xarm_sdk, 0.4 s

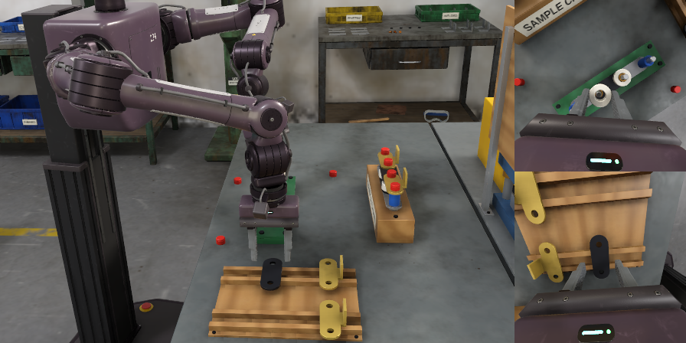R 520 -337 67, 0 0 -100, -98 -17 0, 55. L 455 -5 102, 30 -16 -94, -47 -88 0, 41. Base. Camera 769 -1267 684, -25 87 -41, 96 26 -4
right.set_servo_cartesian([520.3, -337.3, 67.3, 179.9, 0.0, -80.0])
right.set_gripper_position(422)
left.set_servo_cartesian([455.0, -5.1, 102.0, -179.9, -19.8, -28.2])
left.set_gripper_position(314)
base.move(0.0, 0.0, 0.0)

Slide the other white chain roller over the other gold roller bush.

right.set_servo_cartesian([520.5, -337.0, 58.1, 180.0, 0.0, -79.9])
left.set_servo_cartesian([454.7, -5.0, 102.2, -179.9, -19.9, -28.2])
left.set_gripper_position(10)
